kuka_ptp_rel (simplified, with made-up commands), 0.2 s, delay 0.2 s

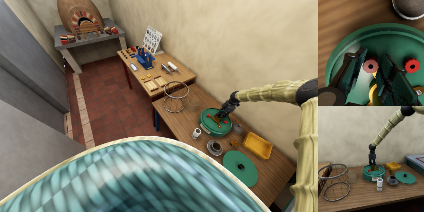R joints 101 -4 18 66 -28 -39 87, 881 -37 817, 0 0 -100, -84 -54 0, 32. Torso joints 785. Base. Camera 107 48 1626, 46 40 -79, 66 -75 0

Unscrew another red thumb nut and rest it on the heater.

PTP_REL {A1 -0.86, A2 2.16, A3 4.04, A4 0.35, A5 -6.66, A6 -1.41, A7 -21.72}
GRIP(13.5)
